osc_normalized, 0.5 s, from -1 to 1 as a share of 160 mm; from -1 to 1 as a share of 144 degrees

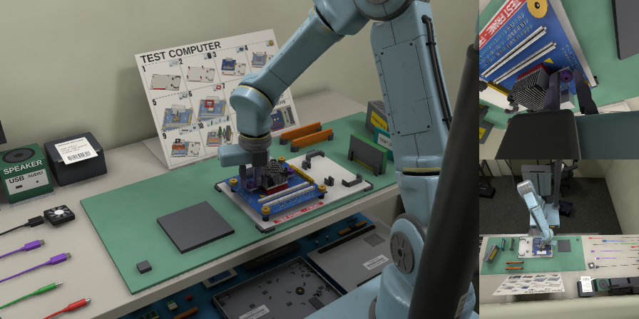R 460 69 66, 0 0 -100, 35 94 0, 21. Base. Camera -257 564 625, 73 -46 -50, -55 -84 -2

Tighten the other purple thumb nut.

[0.010, 0.012, 0.000, 0.000, 0.002, 0.064, 0.70, 0.000, 0.000, 0.000]
